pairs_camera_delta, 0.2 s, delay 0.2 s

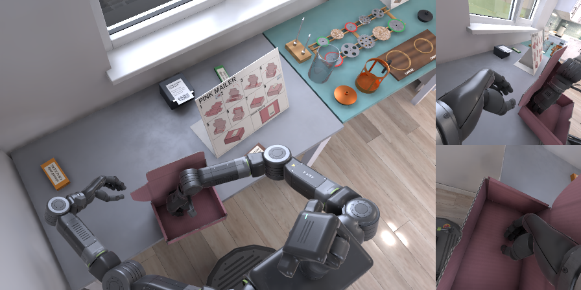R -128 257 1439, 31 46 83, -94 29 18, 17, tips 15 29 125, 21 62 125, 4 61 124, -13 64 121, -27 67 109. L -335 163 1293, 74 30 60, -3 91 -42, 16, tips 15 -32 124, 21 -61 125, 4 -63 125, -13 -64 121, -27 -66 109. Base. Camera 1428, 5 -44 -89

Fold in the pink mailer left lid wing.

R: position x=+2 y=+1 z=+4 rotation rx=-0.2 ry=+0.7 rz=-0.1 grip=+7 thumb thumb_x=+0 thumb_y=+0 thumb_z=+0 index index_x=+0 index_y=+5 index_z=+1 middle middle_x=-1 middle_y=+6 middle_z=+2 ring ring_x=+0 ring_y=+2 ring_z=+0 little little_x=+0 little_y=+0 little_z=+0 | L: position x=+30 y=-19 z=+15 rotation rx=+0.0 ry=-0.4 rz=+0.2 grip=+2 thumb thumb_x=+0 thumb_y=+2 thumb_z=+1 index index_x=+0 index_y=-2 index_z=+1 middle middle_x=+0 middle_y=+0 middle_z=+1 ring ring_x=+0 ring_y=+0 ring_z=+0 little little_x=+0 little_y=+0 little_z=+0 | base forward=+0 left=+0 turn_left=+0.0
